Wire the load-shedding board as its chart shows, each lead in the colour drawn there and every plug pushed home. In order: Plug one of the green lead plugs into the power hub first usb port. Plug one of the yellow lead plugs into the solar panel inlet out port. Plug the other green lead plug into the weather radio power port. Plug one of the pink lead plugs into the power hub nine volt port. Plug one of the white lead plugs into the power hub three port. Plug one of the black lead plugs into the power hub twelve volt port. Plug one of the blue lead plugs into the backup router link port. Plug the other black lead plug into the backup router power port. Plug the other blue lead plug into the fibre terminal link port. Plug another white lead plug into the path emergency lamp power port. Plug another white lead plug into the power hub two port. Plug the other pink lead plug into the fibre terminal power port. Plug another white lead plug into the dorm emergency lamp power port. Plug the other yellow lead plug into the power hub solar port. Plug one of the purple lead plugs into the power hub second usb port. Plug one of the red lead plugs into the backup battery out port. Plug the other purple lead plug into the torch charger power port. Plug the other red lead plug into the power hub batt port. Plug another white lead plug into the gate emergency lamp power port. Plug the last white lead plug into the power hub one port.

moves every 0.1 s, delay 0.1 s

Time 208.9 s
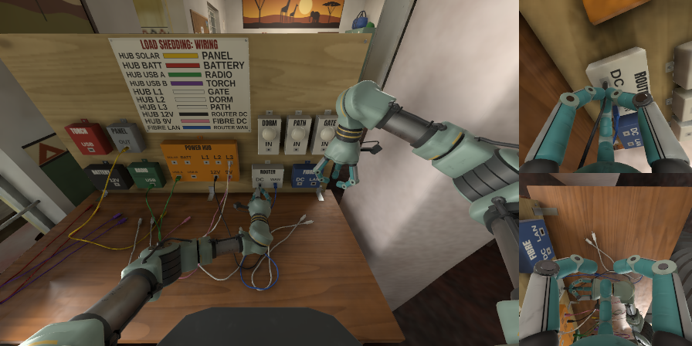C536 R558585355500600500451500413027t500478633i518511633m482511633e605546307 L501627392502499600483402500001t500508645i507495645m492496645e438611304 E500536

hold
L498499504
L498498506
L498498508
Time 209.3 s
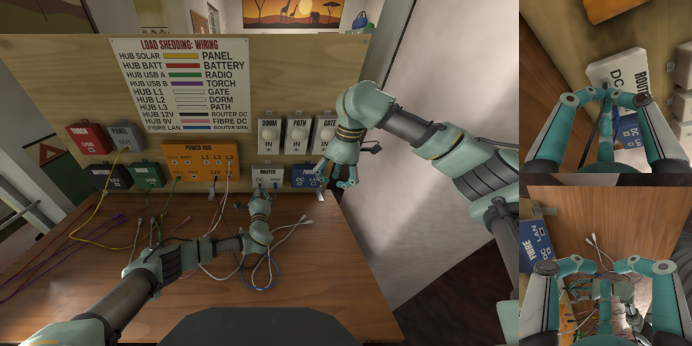C536 R558585355500600500451500413027t500478633i518511633m482511633e605546307 L501627392502499600483402500001t500508645i507495645m492496645e438611304 E500536

L498498510
L498498511
L497498512
hold
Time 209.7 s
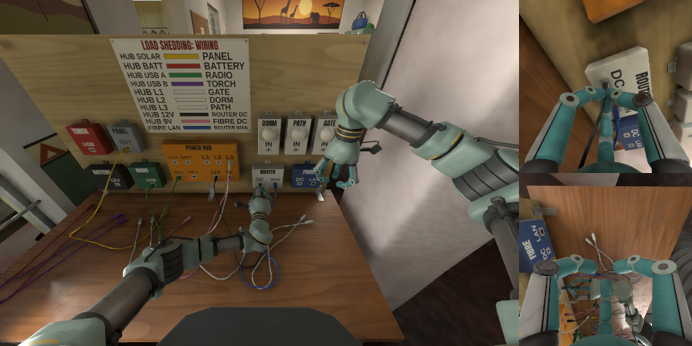C536 R558585355500600500451500413027t500478633i518511633m482511633e605546308 L501627395502499600483402500001t500508645i507495645m492496645e439610306 E500536

L498498507
L498498504
L498498500
L498498498
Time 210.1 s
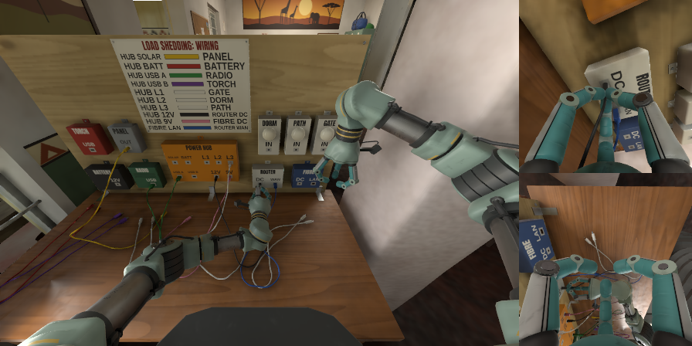C536 R558585356500600500451500413027t500478633i518511633m482511633e605546308 L501627395502499600483402500001t500508645i507495644m492496645e439610306 E500536

L498498496
L498498496
hold
hold
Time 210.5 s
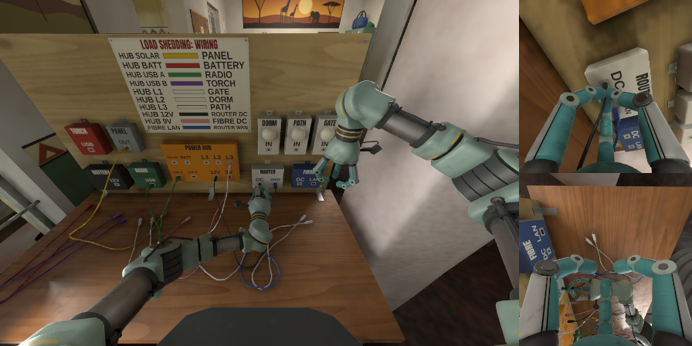C536 R558585355500600500451500413027t500478633i518511633m482511633e605546306 L501627393502499600483402500001t500508645i507495645m492496645e438611304 E500536

hold
hold
R498504501501505500500t500499500i501501500m498501500 L499499499
R497510503501512500500 L499499500t500493496i490507493m511505493
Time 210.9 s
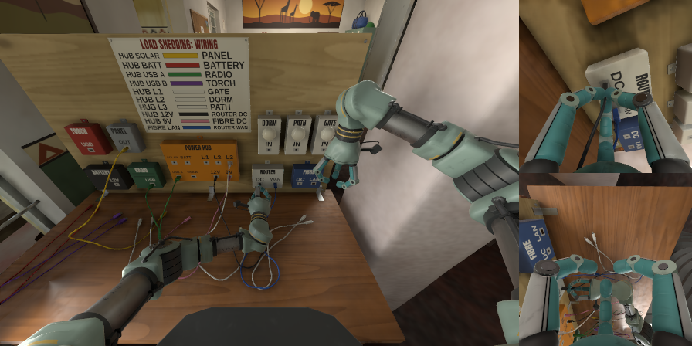C536 R558586355500600500450500414027t500478633i519511633m482511633e605546306 L501627393502499600483402500001t500508645i507495645m492496645e438611304 E500536

R497518506500520500500 Lt500506500i503499499m498497499
R496524509500527500500t500499500 L499498498t500515501i513493501m489492501
R496529511500531500500i501500499 L499493490t500516501i515492502m487491502
R495531512501534500500 L499486479
